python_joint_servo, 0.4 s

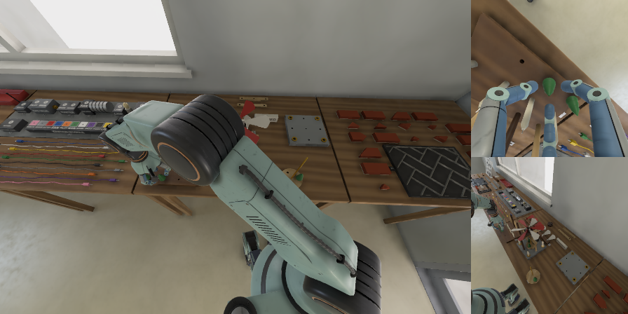R joints -51 45 74 -9 55 -34, 359 481 69, 0 0 -100, 1 100 0, 44, tips 0 -30 146, 26 15 147, -26 15 146. Torso joints 241. Base. Camera 41 200 673, 51 -7 -86, -15 -99 0
arm.servo_j([-0.898, 0.793, 1.288, -0.150, 0.963, -0.589])
arm.gripper.move(0.044)
arm.move_thumb(0.000, -0.030, 0.146)
arm.move_index(0.026, 0.015, 0.147)
arm.move_middle(-0.026, 0.015, 0.146)
torso.move(0.241)
base.move(0.000, 0.000, 0.000)

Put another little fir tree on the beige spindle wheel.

arm.servo_j([-0.889, 0.841, 1.296, -0.151, 0.906, -0.589])
arm.gripper.move(0.043)
